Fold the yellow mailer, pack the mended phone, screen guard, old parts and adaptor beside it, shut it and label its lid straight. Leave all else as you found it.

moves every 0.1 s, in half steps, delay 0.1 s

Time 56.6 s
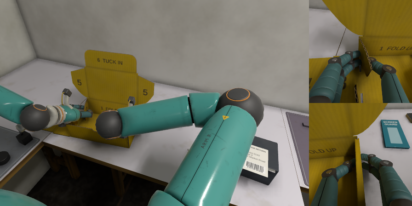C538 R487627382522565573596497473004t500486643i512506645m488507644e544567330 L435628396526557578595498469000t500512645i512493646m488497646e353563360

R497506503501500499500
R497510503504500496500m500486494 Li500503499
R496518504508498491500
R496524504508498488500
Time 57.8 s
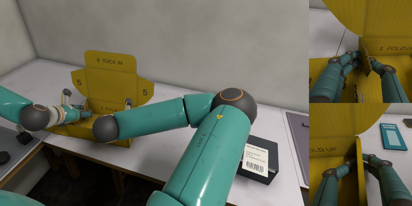C538 R487627382524562574596494474003t500487643i512507646m488507644e544567330 L435628396526557578595498469000t500512645i512493646m488497645e353563360

R499500501497492524500
R499498501498494528500
R499498501502496530500i500481491m500485493
R499498501504498528500
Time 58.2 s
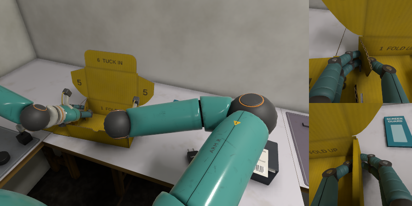C538 R487627382510567573597511477003t500485644i512505646m488507645e553568323 L435628396526557578595498469000t500512645i512493646m488497645e353563360

R499500501502498521500e527500476
R496498502502498513500t500521489i500484492m500484492
hold
hold
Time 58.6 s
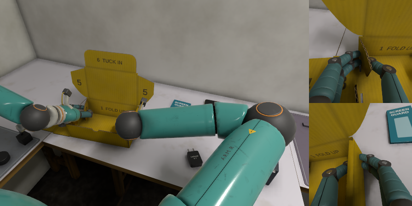C538 R487626382502567575595523478004t500485644i512504645m488508645e556568320 L435628396526557578595498469000t500512645i512493646m488497645e353563360

hold
R496502502500500497500i500486493
R494502503500500492500
R494504503498498482500
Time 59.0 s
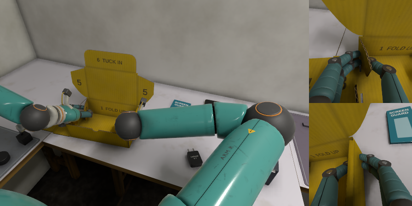C538 R487627382504567575595520477004t500485644i512504645m488508645e555568321 L435628396526557578595498469000t500512645i512493646m488497645e353563360

R494506503496498475500
R496510504496500469500
R496514504499500466500
R497520503505500469500i500483492m500486493
